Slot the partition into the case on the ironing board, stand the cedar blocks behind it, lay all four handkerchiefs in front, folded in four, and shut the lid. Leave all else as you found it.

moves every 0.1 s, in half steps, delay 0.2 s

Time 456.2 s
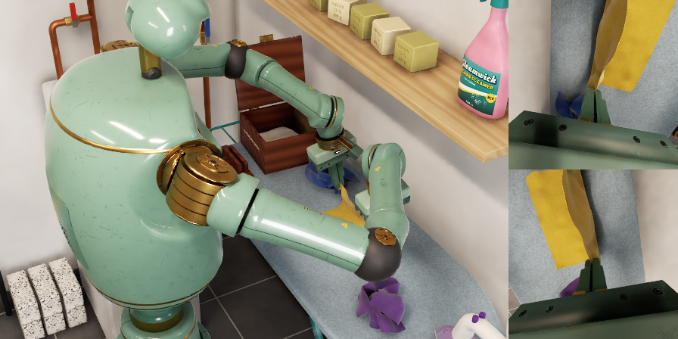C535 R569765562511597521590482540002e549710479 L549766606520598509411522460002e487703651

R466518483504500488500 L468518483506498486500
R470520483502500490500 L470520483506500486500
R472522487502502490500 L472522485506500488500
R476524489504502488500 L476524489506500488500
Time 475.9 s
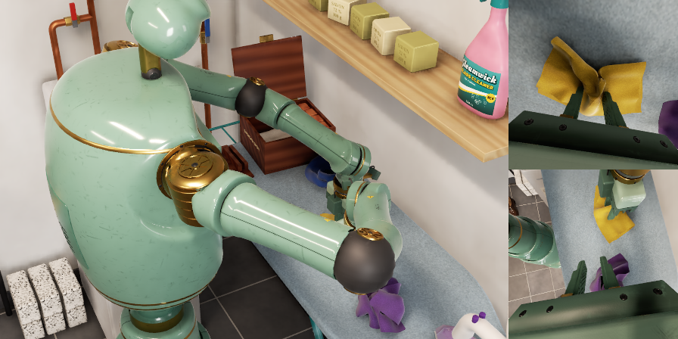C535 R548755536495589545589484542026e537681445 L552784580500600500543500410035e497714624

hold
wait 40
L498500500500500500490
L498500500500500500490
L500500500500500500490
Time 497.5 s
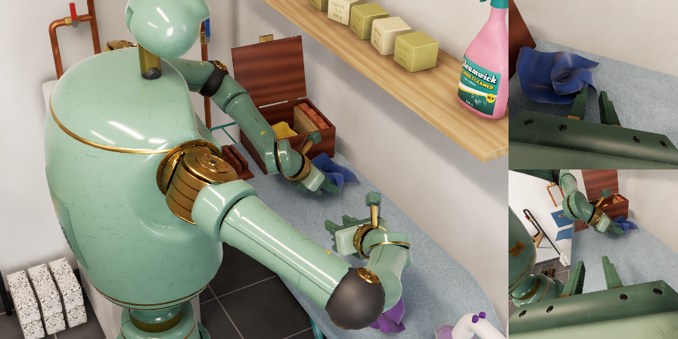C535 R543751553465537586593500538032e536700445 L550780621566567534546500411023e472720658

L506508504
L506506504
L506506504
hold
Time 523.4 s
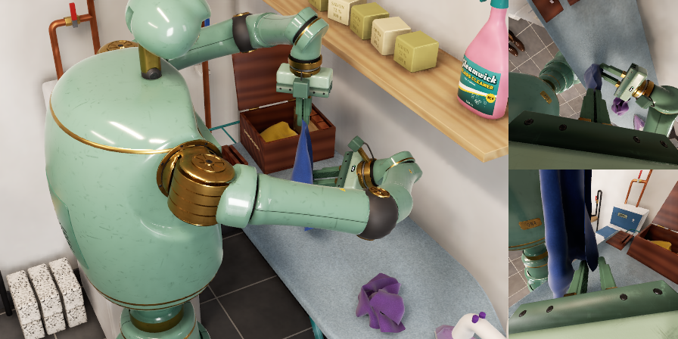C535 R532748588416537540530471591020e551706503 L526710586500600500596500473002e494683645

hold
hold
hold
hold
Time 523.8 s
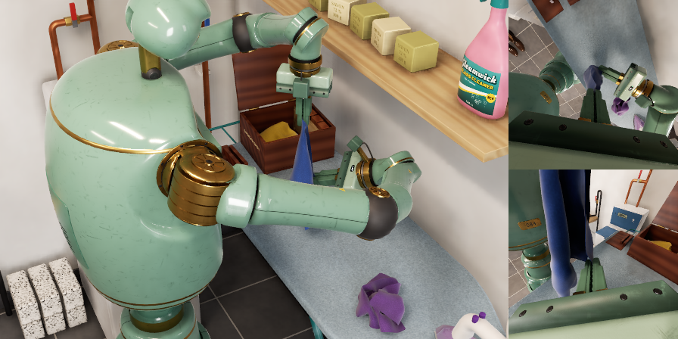C535 R532748589416537540530471591002e551706503 L526710586500600500596500473002e494683645

hold
hold
hold
hold
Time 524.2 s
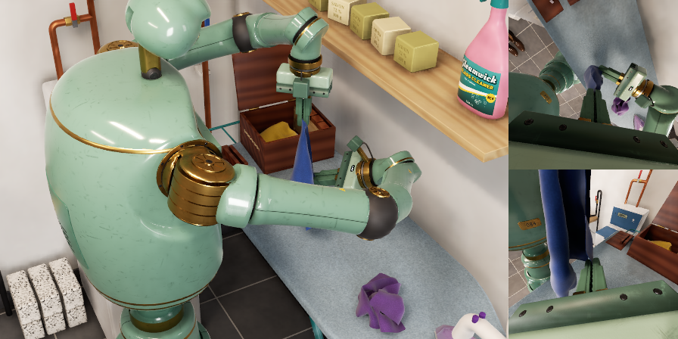C535 R532748589416537540530471591002e551706503 L526710586500600500596500473002e494683645

hold
hold
hold
hold
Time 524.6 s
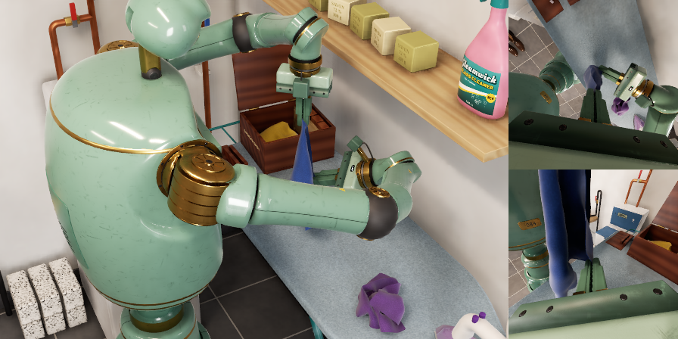C535 R532748589416537540530471591002e551706503 L526710586500600500596500473002e494683645

R502500494496506500500e504490488 L496502500500498500500
R504498488492512498500 L494504502498494500500
R506498484490514498500 L494504502496492500500
R506496484490516498500 L494504502496492500500
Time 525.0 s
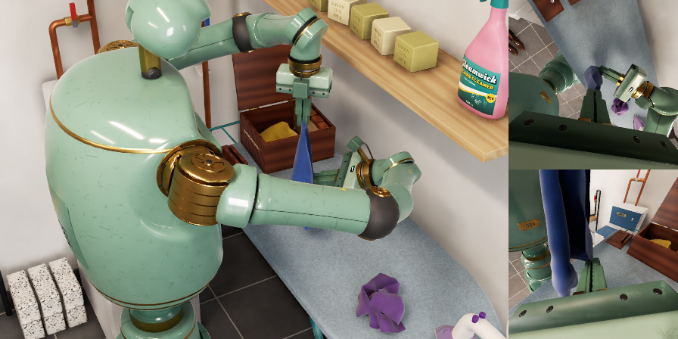C535 R532748588417538542533473590002e551705502 L526710586500600500597500474002e494683646

R508496482490516498500 L494504502498490500500
R507496480490516498500 L494504502498490502500
R507498480488518498500 L492504502496490502500
R507496480486520498500 L492506502496488500500
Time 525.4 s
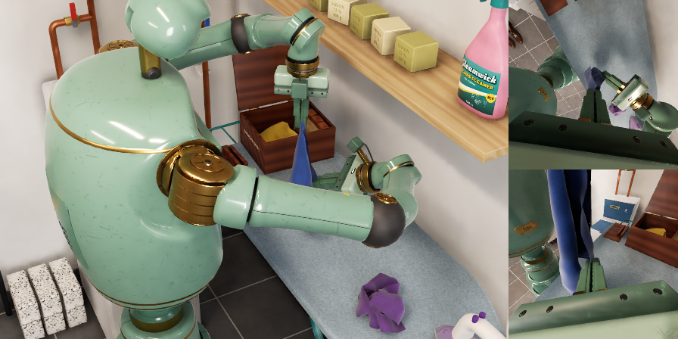C535 R533748584423543548543479588002e552703494 L525711587500600497598500481002e493684647

R507496478486522498500 L490506504496488500500
R507496474484522498500 L490508504496486500500
R509496472484522496500 L490510502496486500500
R509492470482522494500 L488510502496486500500
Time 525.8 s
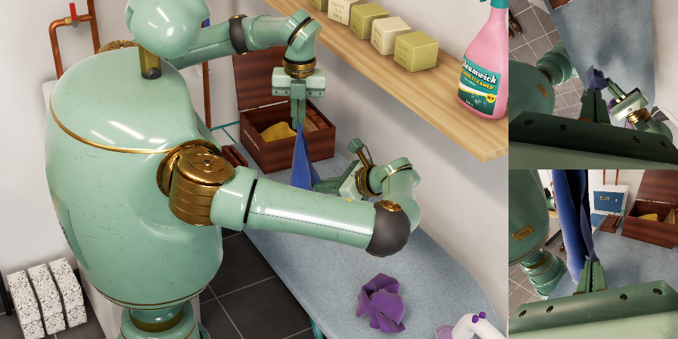C535 R535747580431548554556487582002e553700485 L523713588500600494599500490002e492686649

R503486466480522491500 L488512504496484500500
R497480462478520485500 L486512502494482500500
R495476460478518483500 L486514502494484500500
R495476458476518485500 L486514504496484500500
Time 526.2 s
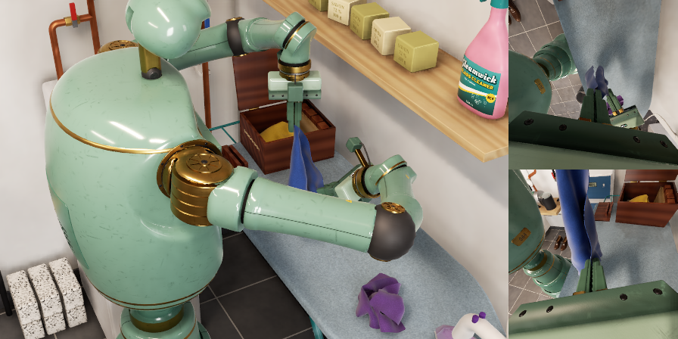C535 R537745573444560557568494573002e552693475 L521715588500600491600500501002e490688652

R497476458476518485500e489432470 L486514504496484500500
R497476458478518485500e487434478 L486514502494482500500
R495474462476516485500 L488512502496484500500
R493474468476514487500 L488512502496484500500
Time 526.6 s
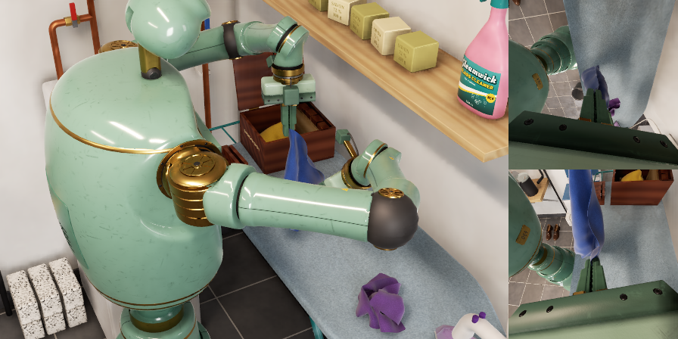C535 R536740564460575553577497564002e550680467 L518718589502599488599500513002e487692655

R491474474476514487500 L488512502496484500500
R489474476476514489500 L490512502496486500500
R491474478478512489500 L490510502498488498500
R491476480480510491500 L490510502498488498500
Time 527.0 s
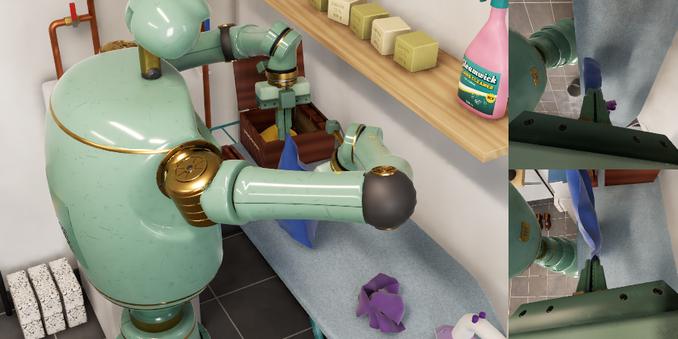C535 R534735558473586543584499555002e547667465 L516721589504599485597500525002e484695657

R491478480482510490500 L492508500498488500500
R494478482482510492500 L492508500498488500500
R492480484484510492500 L492508500498490500500
R492482486484508492500 L492508502498490500500
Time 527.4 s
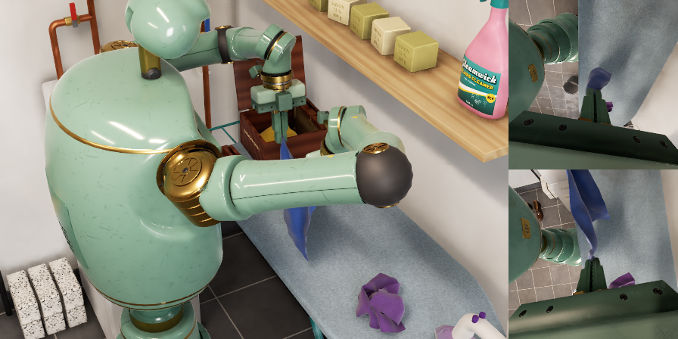C535 R532730553483593532588500548002e545658467 L514723590506599484594500533002e482697659

R494482484486508492500 L492506502498492500500
R496484486488508494500 L494506500498492498500
R498490490492506496500
R498496496
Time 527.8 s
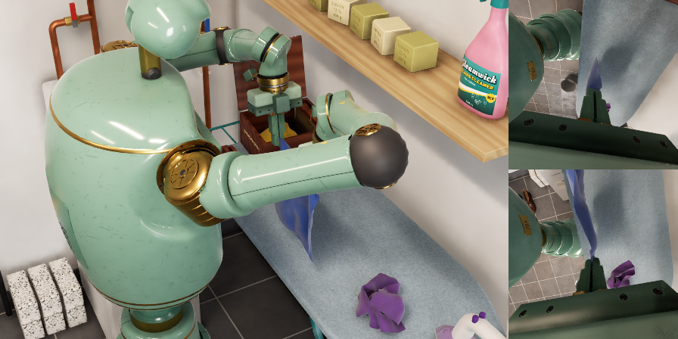C535 R531726550490597523591500542002e543652469 L513725590507598483592500539002e480698660

hold
hold
hold
hold
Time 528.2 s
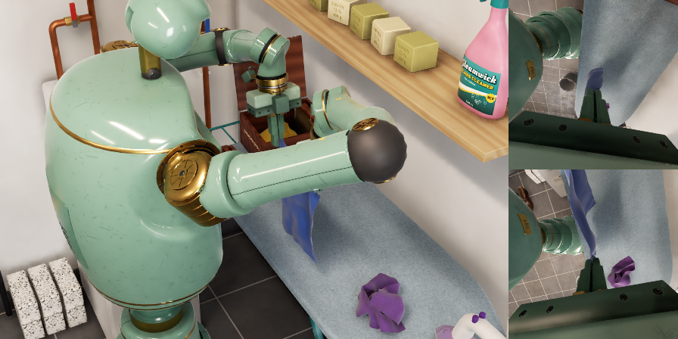C535 R531725549491598520591500541002e543649470 L513726590508598482591500541002e480699661

R498498502
hold
hold
hold
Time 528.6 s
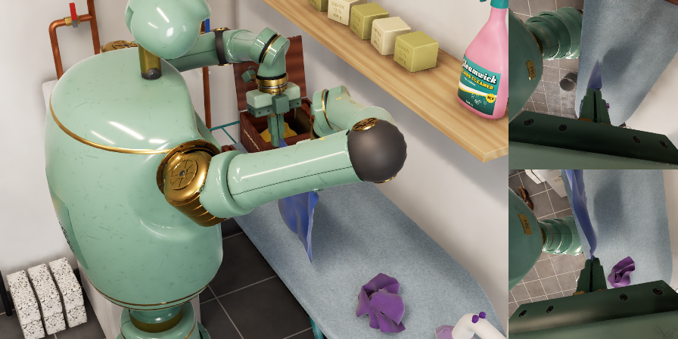C535 R531725550491598520591500541002e543649470 L513726590508598483591500541002e480699661

hold
hold
hold
hold
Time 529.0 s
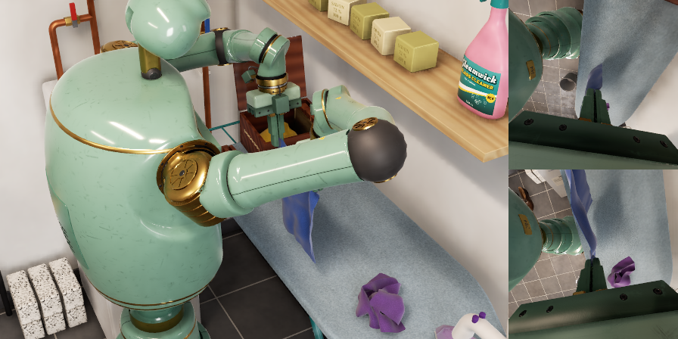C535 R531725550491598520591500541002e543649470 L513726590508598483591500541002e480699661

hold
hold
hold
hold
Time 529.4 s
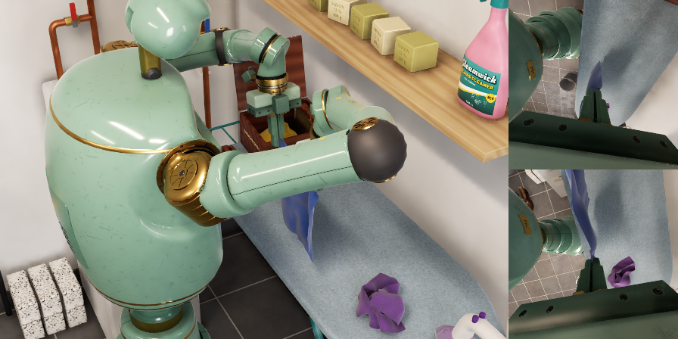C535 R531725550491598520591500541002e543649470 L513726590508598483591500541002e480699661

hold
hold
hold
hold
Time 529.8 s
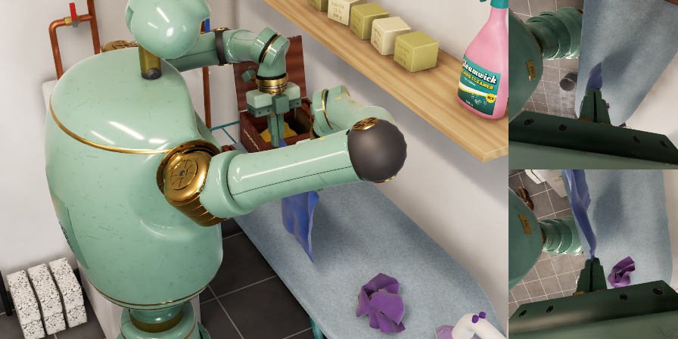C535 R531725550491598520591500541002e543649470 L513726590508598483591500541002e480699661

hold
hold
R502512498500500498500 L498510502
R504522496500500496500e502502502 L500522504502498498500
R506528494502498496500e502504502 L500530504502498496500
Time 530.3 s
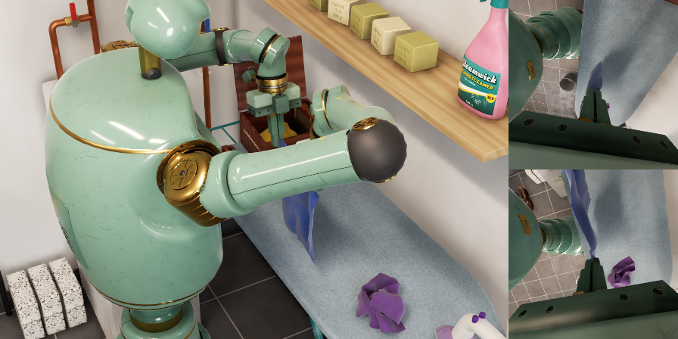C535 R531725550491598520591500541002e543649470 L513726590508598483591500541002e480699661

R508528496502498494500e504506502 L502530504502498494500
R516524502502500492500 L512524508504498492500
R524520509504500488500 L524520511506496490500
R532520513506500488500 L532520513506496488500
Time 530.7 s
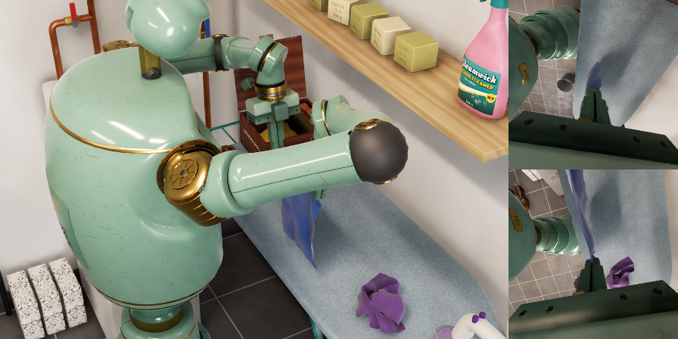C535 R532731549494598521591497542002e544651471 L513731591511598484591497542002e478704661

R536522515506500488500 L534522515506494488500
R536524517506502488500 L536522517504494488500e490538490
R537526519506500490500 L539526519504494488500
R538528517504500492500e514528512 L541530519502494490500
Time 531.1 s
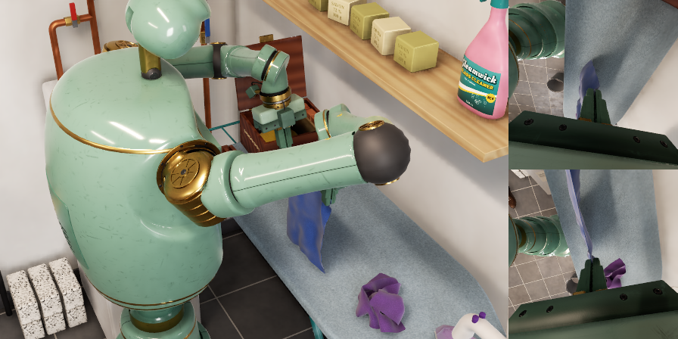C535 R539735551501597524590489541002e545652473 L519736594518598488589489544002e477709660

R540532517504500492500e516536510 L542530517502494492500
R540534517e516536512 L542532517502494494500
R539536519e515530520 L540534517500494496500
R539536519e513524524 L538536517498494498500
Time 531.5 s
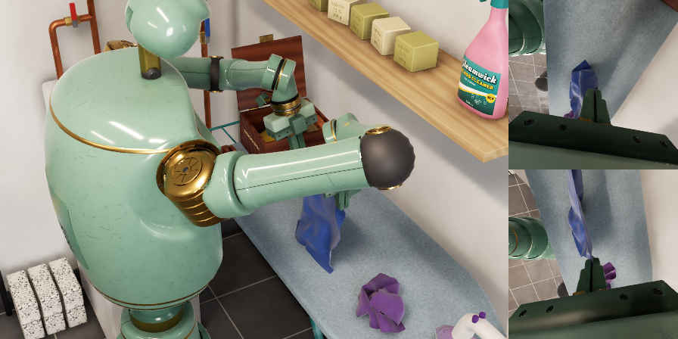C535 R547742555508596526590482541002e548658476 L528742598525596491586482547002e475717657

R538536517500500500500 L539536519498494500500
R538534517500500502500 L541534519498494500500
R536532517498500502500 L538534517498494500500
R536530517498500502500 L536532515498494502500
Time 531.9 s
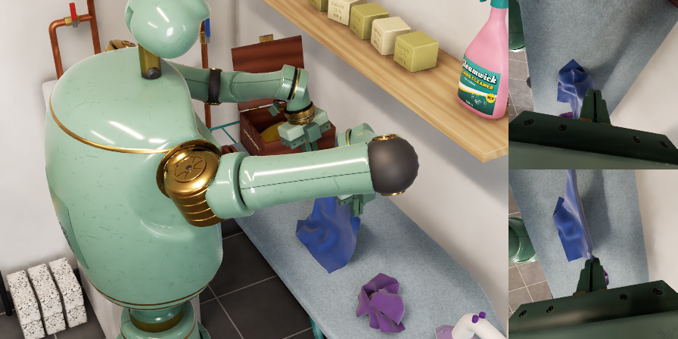C535 R556750559508596527589481541002e551664480 L536750602526596491584482551002e473724654

R534528517500502504500 L536528515498494502500
R534526515500502504500 L534524515498496502500
R532522513498500504500 L534520513496496504500
R530516513498500504500 L532516513496494504500
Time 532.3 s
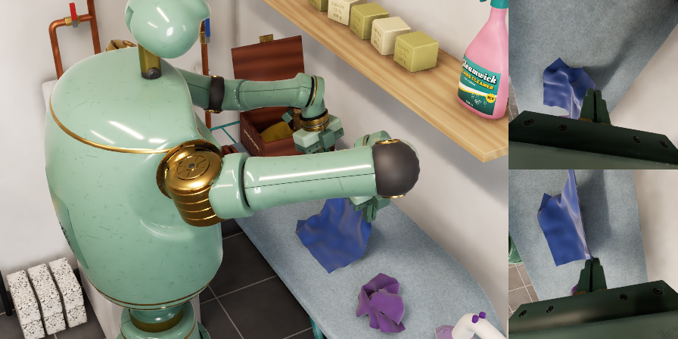C535 R564757563505597526590484541002e553669486 L544757606524597491582485555002e474727650

R528514513498500504500 L530514513498494504500
R526512513498500504500 L528512513498496502500
R526510511498500504500 L526510511498496502500
R524508511 L524506511498496502500
